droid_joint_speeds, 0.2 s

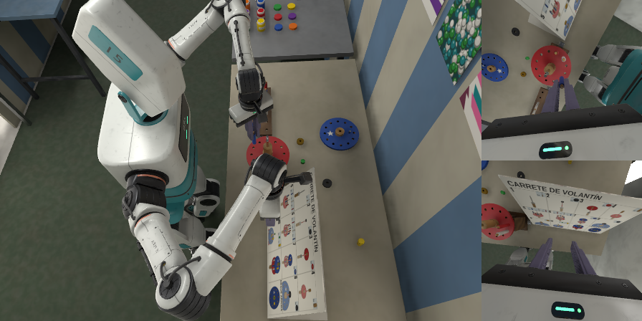R joints 134 55 -112 114 -62 94 60, 379 -250 315, 0 0 -100, -8 -100 0, 48. L joints 122 23 -101 112 118 -82 24, 346 48 272, 0 1 -100, -87 -49 0, 13. Torso joints 371. Base. Camera 358 -588 1226, -5 49 -87, 100 -4 -8

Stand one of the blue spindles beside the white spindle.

[0.00, 0.00, 0.00, 0.00, 0.00, 0.00, 0.01, 0.62, -0.25, -0.33, -0.08, 0.06, -0.30, 0.29, 0.15, 0.94, 0.000, 0.000, 0.000, 0.00]
